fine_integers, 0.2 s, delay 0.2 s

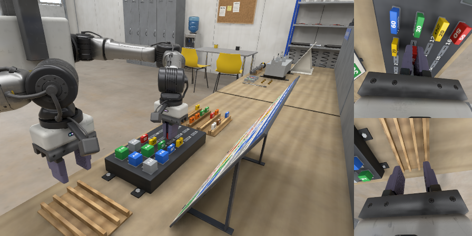R 564 -197 134, 0 0 -100, 0 -100 0, 40. L 579 129 78, 0 0 -100, -100 -1 0, 8. Base. Camera 928 -386 409, -49 77 -41, 84 55 3
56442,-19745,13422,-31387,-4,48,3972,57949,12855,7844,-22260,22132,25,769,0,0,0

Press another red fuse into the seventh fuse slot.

56455,-19762,13436,-31386,-2,49,3972,57982,12931,7164,-22256,22132,24,0,-10,2,0
